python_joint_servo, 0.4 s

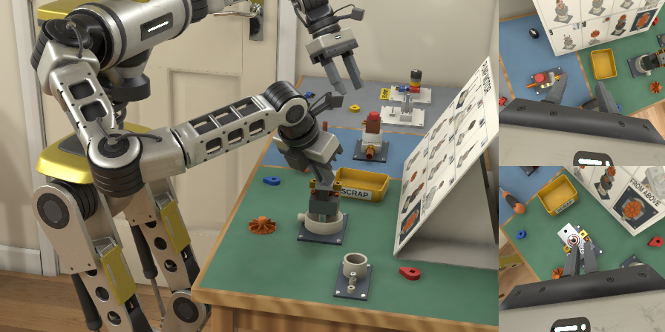R joints 62 37 -60 97 -98 72 -23, 498 -66 125, 17 54 -82, 96 -29 0, 10. L joints 99 78 -96 131 -107 65 40, 430 257 186, 52 -16 -84, -29 -96 0, 52. Torso joints 427. Base. Camera 944 -1324 753, -39 82 -42, 90 43 1
right.servo_j([1.088, 0.646, -1.052, 1.689, -1.710, 1.248, -0.394])
right.gripper.move(0.010)
left.servo_j([1.734, 1.354, -1.667, 2.279, -1.862, 1.137, 0.701])
left.gripper.move(0.052)
torso.move(0.427)
base.move(0.000, 0.000, 0.000)

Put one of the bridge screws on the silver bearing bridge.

right.servo_j([1.091, 0.646, -1.050, 1.688, -1.707, 1.251, -0.395])
right.gripper.move(0.025)
